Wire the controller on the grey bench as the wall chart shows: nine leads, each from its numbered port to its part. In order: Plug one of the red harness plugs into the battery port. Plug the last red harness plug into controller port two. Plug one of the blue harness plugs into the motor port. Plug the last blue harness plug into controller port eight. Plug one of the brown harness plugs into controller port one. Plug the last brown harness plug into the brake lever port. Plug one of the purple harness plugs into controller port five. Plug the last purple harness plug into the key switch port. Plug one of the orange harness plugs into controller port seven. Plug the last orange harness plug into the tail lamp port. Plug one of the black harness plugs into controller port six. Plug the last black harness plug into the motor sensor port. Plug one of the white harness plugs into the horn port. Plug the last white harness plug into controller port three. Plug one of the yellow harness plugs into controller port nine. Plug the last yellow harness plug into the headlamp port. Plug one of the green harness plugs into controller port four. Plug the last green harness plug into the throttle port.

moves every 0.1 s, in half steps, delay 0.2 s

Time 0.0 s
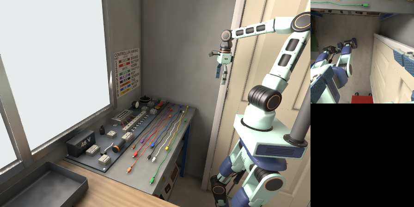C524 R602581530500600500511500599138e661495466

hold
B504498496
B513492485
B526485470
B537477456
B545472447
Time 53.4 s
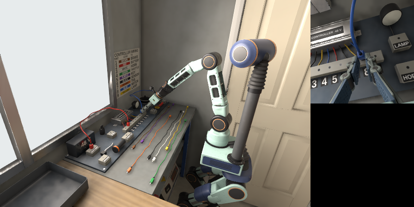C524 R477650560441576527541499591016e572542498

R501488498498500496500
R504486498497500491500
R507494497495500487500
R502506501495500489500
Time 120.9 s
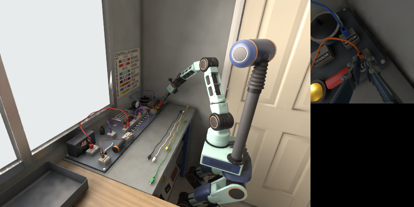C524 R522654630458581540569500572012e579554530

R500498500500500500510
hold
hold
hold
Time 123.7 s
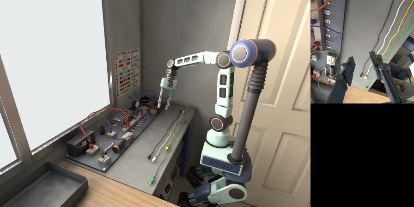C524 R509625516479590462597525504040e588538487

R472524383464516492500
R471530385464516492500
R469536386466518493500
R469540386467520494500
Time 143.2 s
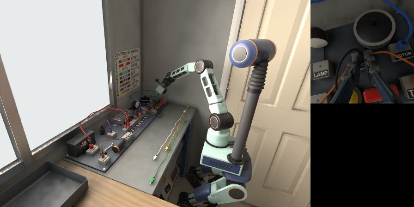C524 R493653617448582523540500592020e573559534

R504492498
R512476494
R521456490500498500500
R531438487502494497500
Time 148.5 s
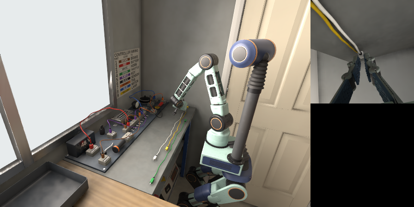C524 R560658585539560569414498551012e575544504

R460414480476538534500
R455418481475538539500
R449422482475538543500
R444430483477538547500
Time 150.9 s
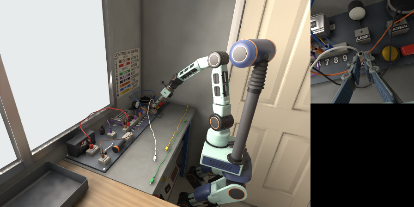C524 R501646578447582523540500592012e583541503

R484524506
R494518501
hold
R504504501
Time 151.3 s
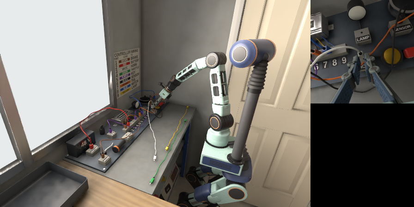C524 R498649579447582522540501592012e581543506

R513500502
R519500501
R519500501
R514500500
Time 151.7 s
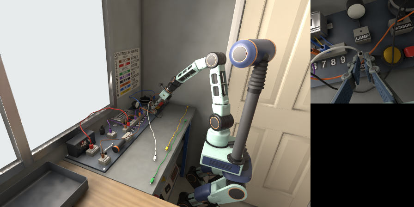C524 R500650579447582523540500592012e582543506

R507500500501500498500
R497500501
R486500500
R481500499
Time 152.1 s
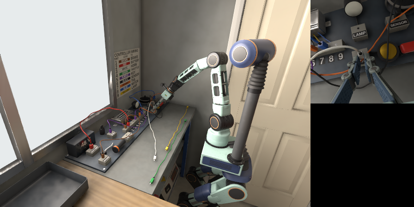C524 R502651579447582523540500592012e583542506

R486500500
hold
hold
hold
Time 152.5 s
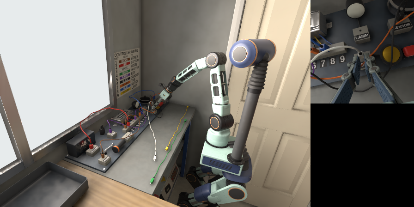C524 R499651579448582523540500592012e581543506

R498504499
R498506499
R500510500
R500512500
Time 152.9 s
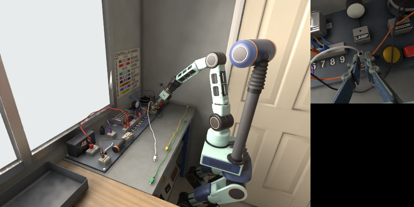C524 R499651579448582523540500592012e581543507

R500512500
hold
R500508500
hold
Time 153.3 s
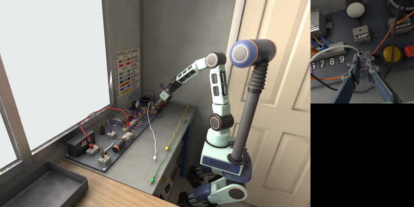C524 R499652579447581523540500592012e581543507

R500508500
R501512498
R503520499
R503524499
R503528499
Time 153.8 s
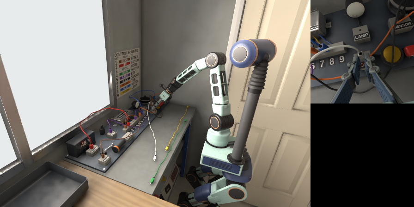C524 R499652579447581524540499592012e581543508

R503524499
hold
R501510498
R501500498
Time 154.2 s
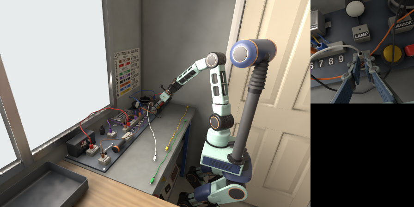C524 R499654579446581524540500592012e581543509

R501496498
hold
hold
R503498499500500500510
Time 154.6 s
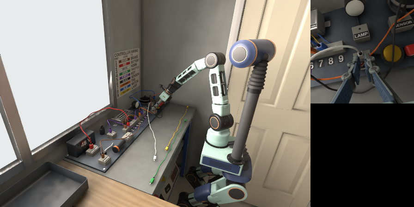C524 R499653579448582523540500592012e581543508

hold
hold
hold
R501496498
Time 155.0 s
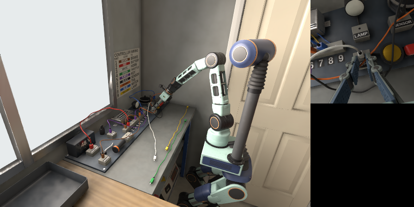C524 R499653579447582523540500592022e581543508

R509478494
R521454490
R533430484495502497500
R542412475490506493518
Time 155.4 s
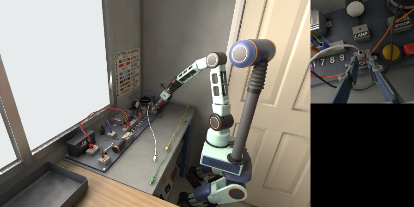C524 R501648577447582523540500592022e583542503

R541406451481512485500
R538410424473518476500
R524430402466524469500
R511454386459526464500
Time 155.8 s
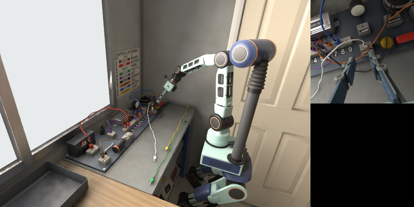C524 R509631569455587518546506589040e588539492

R500478378456526462500
R491496377456526462500
R483506374456526462500
R482510375456524465500
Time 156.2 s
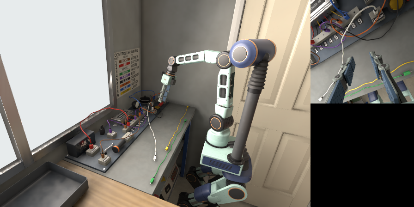C524 R510622545480598497565516574040e589538487

R481514377458524466500
R480516374460526467500e457512541
R481518377460526470500
R484520379461526473500
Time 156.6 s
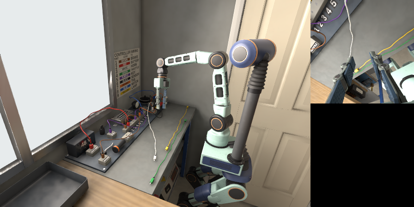C524 R506624518502595469582517555040e580540494

R484526377462528474500
R485532378464530478500
R486540383467532482500
R485546385468532483500
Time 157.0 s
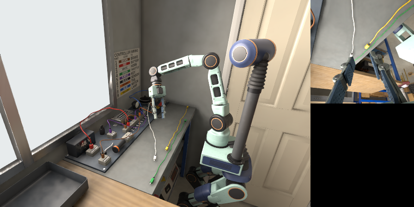C524 R502629492510581443594511532040e573543500

R487558386470534484500
R490566395474534489500
R492572409480532494500
R491572428485528497500
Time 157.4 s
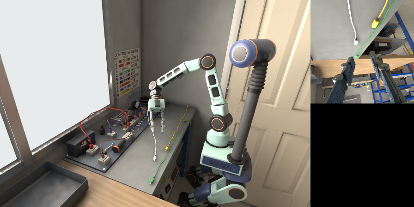C524 R499642464502564423600502504040e567545502

R494560449490520500500
R498544472494514501500
R499524487
hold
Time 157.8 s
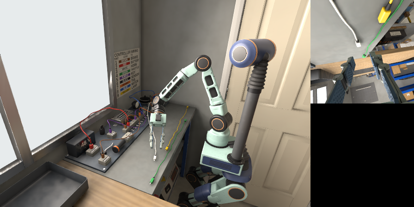C524 R498654453492557419599500490040e563547505

hold
hold
R496514488501502498482
R492526477
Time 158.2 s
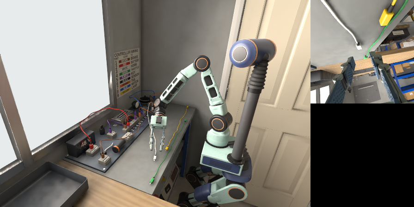C524 R498656452490557419599500488040e561548506

R492530480
R496528492502502501500
R501520498
R500514500
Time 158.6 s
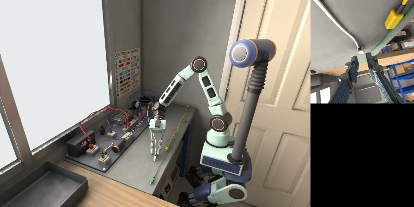C524 R497662448489558419599500487022e557551507

R499506502500500500500
hold
R500500500
R500500500500500500478
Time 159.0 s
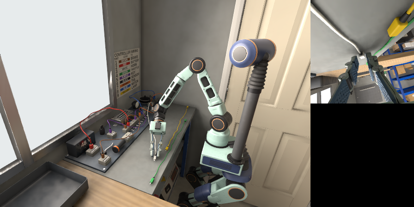C524 R497664449489558419599500487022e556552508

hold
hold
hold
hold
hold
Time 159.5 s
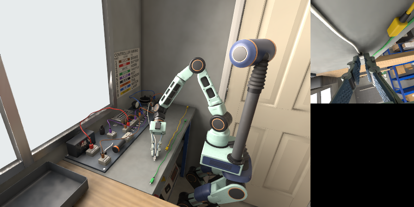C524 R497664449489558419599500487012e556552508

hold
hold
R500480507503498499500
R500458517506494502500
R498436528517486504500
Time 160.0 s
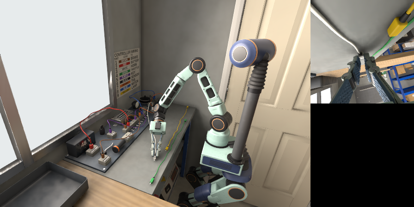C524 R497663449489558419599500487012e557551507

R494422537524478507500
R489410548533470508500
R483412556539466510500
R477416564543466515500
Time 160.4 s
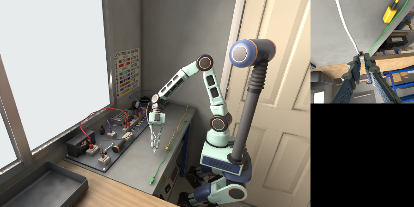C524 R496650454494567426600505496012e565545500

R475426568543466518500
R474436572545468519500
R472446575547470520500
R470456579546468522500
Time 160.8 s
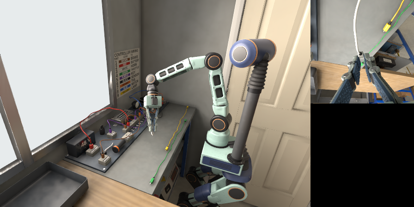C524 R492632468502586449596512524012e572541492

R467464582546468525500
R466474584545468526500
R466482584544468528500
R465494585543468530500
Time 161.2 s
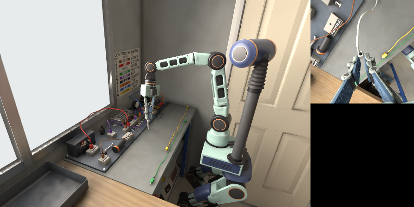C524 R485622485495598481586514550012e576540489

R462506586542468531500
R458524581539466532500
R455542571535466530500
R454560563532468527500
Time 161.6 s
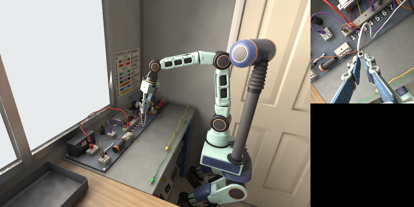C524 R477621505472595511565510575012e583539485

R454576548526472525500
R457582534518480520500
R464576521511486512500
R472560512505492506500
